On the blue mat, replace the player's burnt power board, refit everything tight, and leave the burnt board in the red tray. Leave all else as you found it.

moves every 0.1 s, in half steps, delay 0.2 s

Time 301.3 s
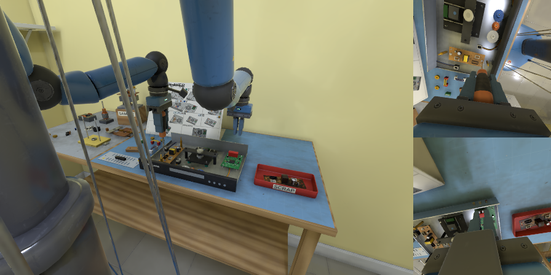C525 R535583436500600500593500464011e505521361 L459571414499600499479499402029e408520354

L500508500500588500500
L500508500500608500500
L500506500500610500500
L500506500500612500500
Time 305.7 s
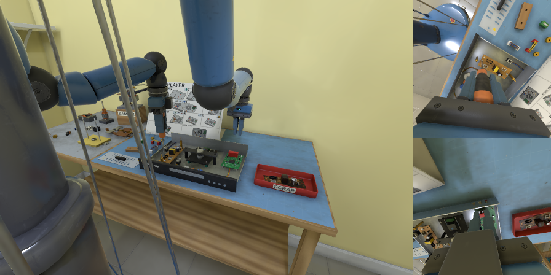C525 R535583436500600500593500464011e505521361 L459570414500600501493499600029e407520353

L500500500500390500500
L500500500500390498500
L500498500500390498500
L500498500500390500500
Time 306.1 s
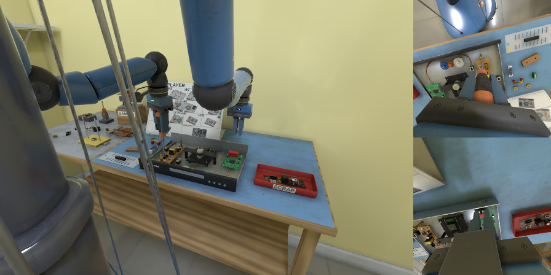C525 R535583436500600500593500464011e505521361 L459570414500600501416499554029e407520353

L500500500500390500500
L500500500500390500500
L500500502500390500500
L500498502500390500500
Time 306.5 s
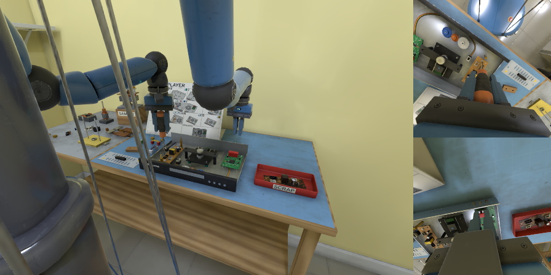C525 R535583436500600500593500464011e505521361 L459570414499600500401499484029e407520354

L500498500500390500500
L498498500500390500500
L498500500500398500500
L500508500500436500500
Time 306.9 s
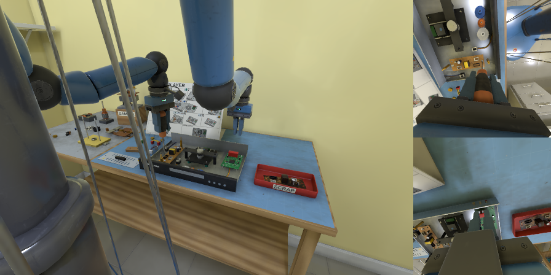C525 R535583436500600500593500464011e505521361 L459570414499600500454499411029e408520354

L500514500500486500500
L500510500500544498500
L500508498500588500500
L500508498500606500500
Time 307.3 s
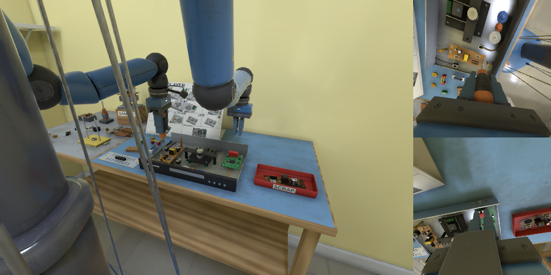C525 R535583436500600500593500464011e505521361 L459571414499600499474499403029e408520354

L500506500500610500500
L500506500500612500500
L500506498500612500500
L500506498500612498500
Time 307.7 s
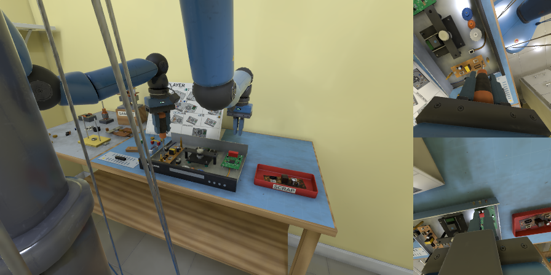C525 R535583436500600500593500464011e505521361 L459571414499600500409499459029e408520354

L500506500500612498500
L500506500500612500500
L500506500500612500500
L500506500500612500500
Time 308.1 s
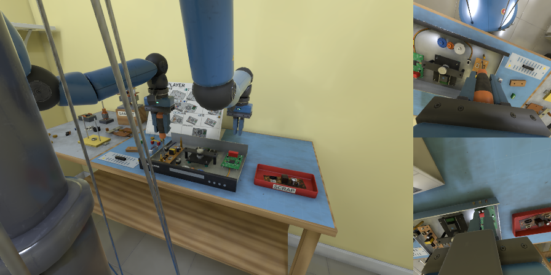C525 R535583436500600500593500464011e505521361 L459571414499600501405499530029e407520354

L498506498500612498500
L498506498500612498500
L500506500500612500500
L500506500500612500500
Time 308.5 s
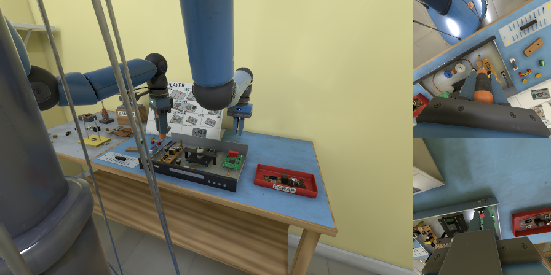C525 R535583436500600500593500464011e505521361 L459571414500600501467499595029e407520353

L500506500500612500500
L500506500500612500500
L498506500500612500500
L498506500498612498500
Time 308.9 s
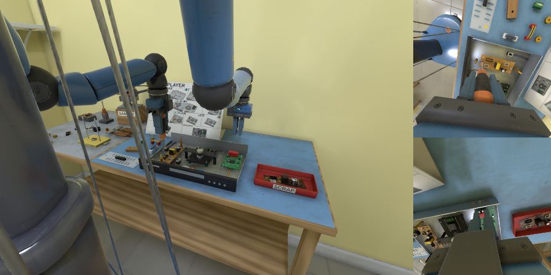C525 R535583436500600500593500464011e505521361 L459571414500600501548500588029e407520353

L498506500498612498500
L500506500500612500500
L500506500500612500500
L500506500500612500500
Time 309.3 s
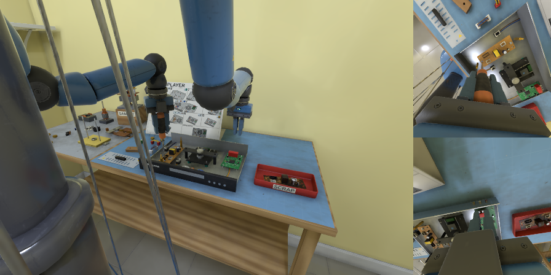C525 R535583436500600500593500464011e505521361 L459571414500600500597500523029e407520354

L500506500500604500500
L500506500500566500500
hold
hold
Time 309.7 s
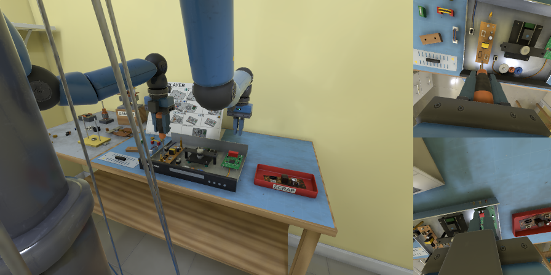C525 R535583436500600500593500464011e505521361 L459571414500600500591500459029e407520354

L498506500500502498500
hold
hold
L500498500
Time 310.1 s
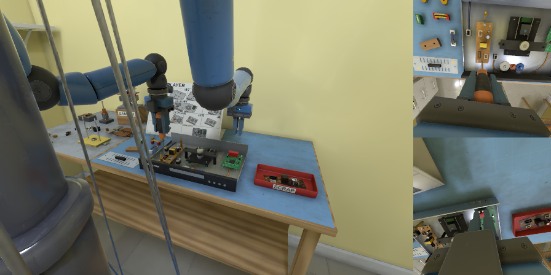C525 R535583436500600500593500464011e505521361 L459571414500600500589499455029e407520354

L500492500500494500500
L500490500500454500500
L500494498500412500500
L500498498500394500500
L500498498500392500500
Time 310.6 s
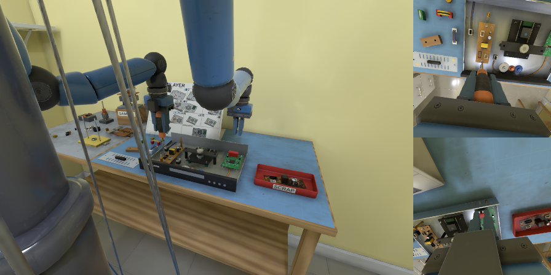C525 R535583436500600500593500464011e505521361 L459570414501600500597499477029e407520354

L500498498500390500500
L500500500500390500500
L500500500500390500500
L500498500500390500500
